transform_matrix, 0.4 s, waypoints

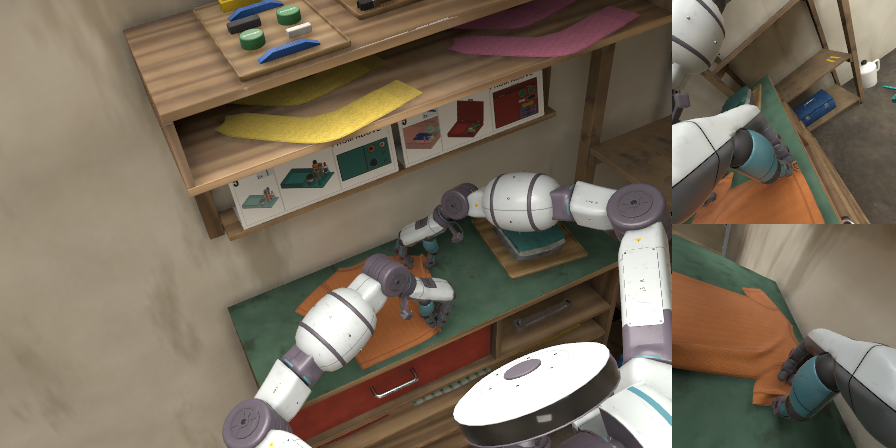R 894 -212 862, 3 2 -100, 61 79 3, 29, tips 21 30 154, 30 78 155, 6 80 155. L 676 -137 883, 5 -2 -100, 5 100 -2, 0, tips 21 -48 154, 30 -64 155, 6 -60 154. Base. Camera -249 397 2185, 71 -24 -66, -43 -89 -14
right matrix: -0.788 0.615 0.029 0.894 0.615 0.788 0.018 -0.212 -0.012 0.031 -0.999 0.862; gripper: 0.029; thumb: 0.021 0.030 0.154; index: 0.030 0.078 0.155; middle: 0.006 0.080 0.155
left matrix: -0.998 0.048 0.050 0.676 0.047 0.999 -0.018 -0.137 -0.050 -0.015 -0.999 0.883; gripper: 0.000; thumb: 0.021 -0.048 0.154; index: 0.030 -0.064 0.155; middle: 0.006 -0.060 0.154
base: 0.000 0.000 0.000

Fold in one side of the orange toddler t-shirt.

right matrix: -0.788 0.615 0.030 0.898 0.616 0.788 0.021 -0.207 -0.011 0.035 -0.999 0.860; gripper: 0.010; thumb: 0.021 0.041 0.153; index: 0.030 0.068 0.154; middle: 0.006 0.071 0.154
left matrix: -0.998 0.048 0.049 0.676 0.047 0.999 -0.018 -0.137 -0.050 -0.016 -0.999 0.883; thumb: 0.026 -0.087 0.136; index: 0.028 -0.038 0.143; middle: 0.007 -0.051 0.149
